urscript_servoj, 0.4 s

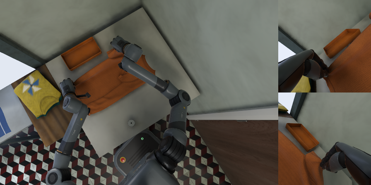R joints 20 51 -1 101 41 -72 17, 636 -427 896, 12 -3 -99, 99 -4 12, 0, tips 12 44 123, 23 43 122, 6 57 127, -13 47 121. L joints 68 21 -72 76 29 -57 65, 694 -95 837, 18 -4 -98, -94 29 -18, 0, tips 15 -41 124, 24 -48 124, 6 -54 125, -13 -48 121. Torso joints 556. Base. Camera 269 -220 2049, 9 -9 -99, -73 -69 0
servoj([0.3413, 0.8911, -0.0258, 1.7548, 0.7219, -1.2601, 0.2973]) # right
rq_move(255) # right
set_thumb([0.012, 0.044, 0.123]) # right
set_index([0.023, 0.043, 0.122]) # right
set_middle([0.006, 0.057, 0.127]) # right
set_ring([-0.013, 0.047, 0.121]) # right
servoj([1.1871, 0.3752, -1.2550, 1.3294, 0.5048, -0.9971, 1.1269]) # left
rq_move(255) # left
set_thumb([0.015, -0.041, 0.124]) # left
set_index([0.024, -0.048, 0.124]) # left
set_middle([0.006, -0.054, 0.125]) # left
set_ring([-0.013, -0.048, 0.121]) # left
set_torso([0.556])
set_base([0.000, 0.000, 0.0000])

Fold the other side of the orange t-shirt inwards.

servoj([0.2057, 0.8807, 0.0486, 1.9573, 0.6152, -1.3260, 0.4690]) # right
set_thumb([0.023, 0.083, 0.100]) # right
set_index([0.022, 0.024, 0.111]) # right
set_middle([0.006, 0.038, 0.117]) # right
set_ring([-0.012, 0.047, 0.120]) # right
servoj([1.1385, 0.4387, -1.2499, 1.4604, 0.3989, -1.0256, 1.1991]) # left
set_thumb([0.023, -0.084, 0.099]) # left
set_index([0.022, -0.026, 0.112]) # left
set_middle([0.006, -0.039, 0.118]) # left
